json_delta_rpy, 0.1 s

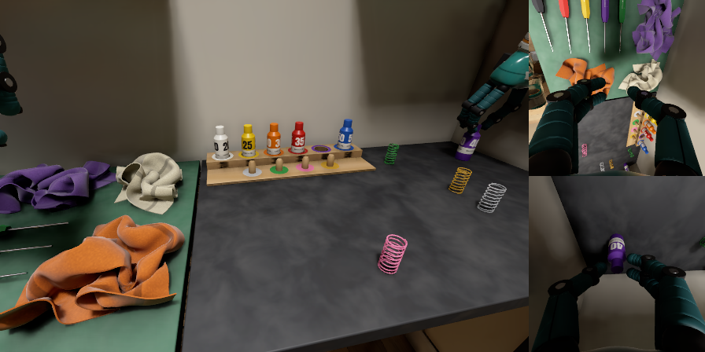R 567 -611 86, 28 -1 -96, 6 100 0, 27, tips 0 -23 145, 12 22 146, -12 21 146. L 445 160 183, 34 -2 -94, 94 -6 34, 30, tips 0 24 145, 12 -24 146, -12 -23 146. Base. Head -14 29. Camera 191 -22 232, 85 -22 -48, -25 -97 0

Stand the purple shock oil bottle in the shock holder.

{"right": {"grip": 0.18, "thumb": {"thumb_x": 0.0, "thumb_y": 4.1, "thumb_z": 0.0}, "index": {"index_x": 0.0, "index_y": -4.7, "index_z": 0.1}, "middle": {"middle_x": 0.0, "middle_y": -4.1, "middle_z": 0.0}}}
